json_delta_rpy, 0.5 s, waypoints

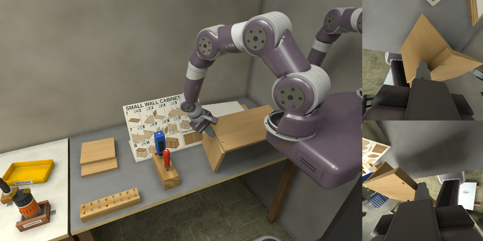R 412 -170 1021, 0 52 -85, -26 -82 -50, 0. L 415 217 1022, 0 -51 -86, 24 -84 49, 0. Base. Camera -280 644 1659, 76 -31 -57, -39 -92 -2

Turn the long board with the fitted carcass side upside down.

{"right": {"position": {"x": 6.8, "y": 5.8, "z": 0.0}, "rotation": {"roll": 1.3, "pitch": 0.2, "yaw": -0.2}}, "left": {"position": {"x": 5.8, "y": -6.8, "z": -2.0}, "rotation": {"roll": -1.6, "pitch": 0.3, "yaw": 0.2}}, "base": {"forward": 0.0, "left": 0.2, "turn_left": 0.0}}
